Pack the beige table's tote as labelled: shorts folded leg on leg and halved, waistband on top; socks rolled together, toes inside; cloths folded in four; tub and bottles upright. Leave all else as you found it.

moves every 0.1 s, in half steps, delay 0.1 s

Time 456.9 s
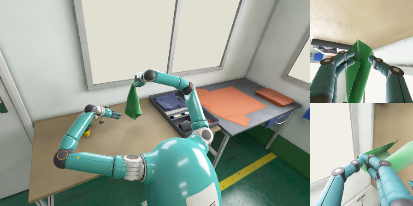C533 R476633521460557572528582451000t500499644i512503646m488503648e566627497 L446684488551557564422500562032t500525646i512476647m488476647e405672380

hold
hold
hold
hold
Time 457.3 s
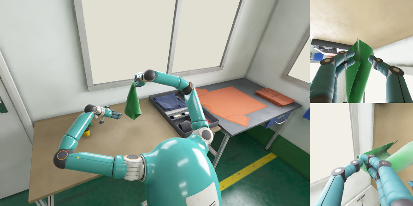C533 R476633521460557572528582451000t500499644i512503646m488503648e566627497 L446684488551557564422500562032t500525646i512476647m488476647e405672380

hold
hold
hold
hold
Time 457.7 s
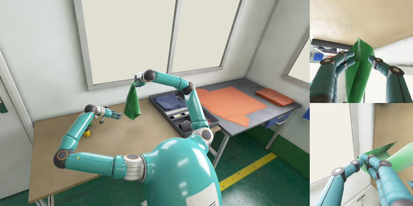C533 R476633521460557572528582451000t500499644i512503646m488503648e566627497 L446684488551557564422500562032t500525646i512476647m488476647e405672380

hold
hold
hold
hold
hold
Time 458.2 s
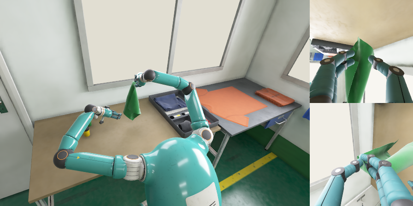C533 R476633521460557572528582451000t500499644i512503646m488503648e566627497 L446684488551557564422500562032t500525646i512476647m488476647e405672380

hold
hold
hold
hold
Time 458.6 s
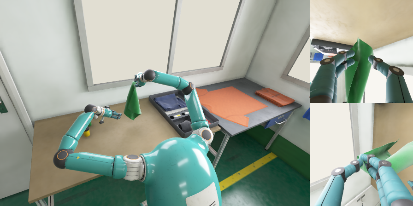C533 R476633521460557572528582451000t500499644i512503646m488503648e566627497 L446684488551557564422500562032t500525646i512476647m488476647e405672380

hold
hold
hold
hold
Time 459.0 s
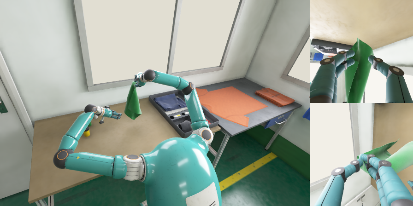C533 R476633521460557572528582451000t500499644i512503646m488503648e566627497 L446684488551557564422500562032t500525646i512476647m488476647e405672380

hold
hold
hold
hold
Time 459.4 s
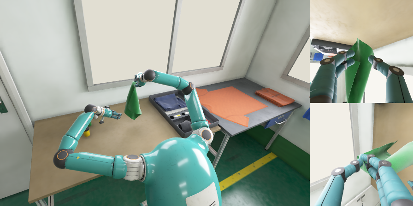C533 R476633521460557572528582451000t500499644i512503646m488503648e566627497 L446684488551557564422500562032t500525646i512476647m488476647e405672380

hold
hold
hold
hold
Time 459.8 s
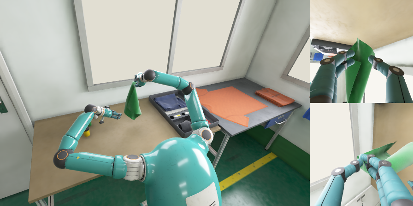C533 R476633521460557572528582451000t500499644i512503646m488503648e566627497 L446684488551557564422500562032t500525646i512476647m488476647e405672380

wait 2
L496498505500506500500
L494494512500510500500t500499500i500502499m500501500
R500500500 L494492519500516500500i500501499
L496490525500522500500i500501500
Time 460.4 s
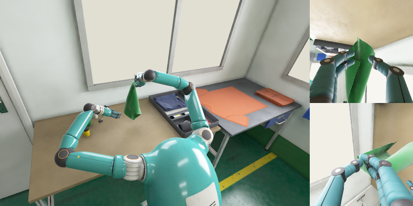C533 R476633521460557572528582451000t500499644i512503646m488503648e566627497 L445682490556557560427500568031t500525645i512477646m488476647e405674385

L497490527500524500500t500499500m500501500
L502492526498524501500
L507492522501524502500t500496499i500503499m500503499
L509492523501524502500t500499500i500501500m500501500
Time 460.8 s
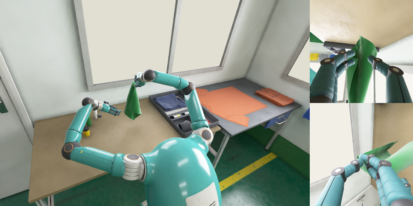C533 R476633521460557572528582451000t500499644i512503646m488503648e566627497 L446680496566557548441500581029t500523645i512477647m488478646e406677399

L511494522500524500500t500496499i500504499m500503499
L514496519500522500500t500501500i500500501m500499500
L516496518500522500500t500497499i500503499m500502499
L517498517500524500500t500501501i500499501m500500501
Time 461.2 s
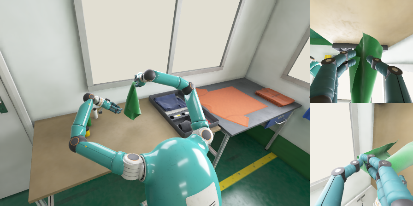C533 R476633521460557572528582451000t500499644i512503646m488503648e566627497 L449679500575557534459500591024t500521645i512480646m488479646e410677411

L522500516500522500500
L529500516498520501500i500499500
L532500514498518501500
L531500512500514500500
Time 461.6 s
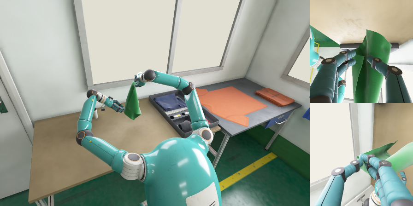C533 R476633521460557572528582451000t500499644i512503646m488503648e566627497 L455679503578558523472500596026t500522646i512479647m488479647e415676422

L523500508500510500500
L514500505500506500500
L507500502
hold
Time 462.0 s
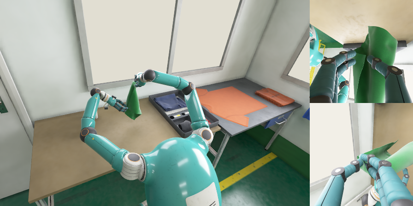C533 R476633521460557572528582451000t500499644i512503646m488503648e566627497 L459679504580558519477500597026t500522646i512479646m488479647e418676425

hold
L500500500
hold
hold
L504500502
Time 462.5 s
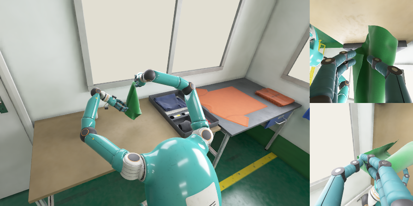C533 R476633521460557572528582451000t500499644i512503646m488503648e566627497 L459679504579558519477500597026t500522646i512479646m488479647e418676425

L508500504
L513500508
L516500508502500499500
L518500504
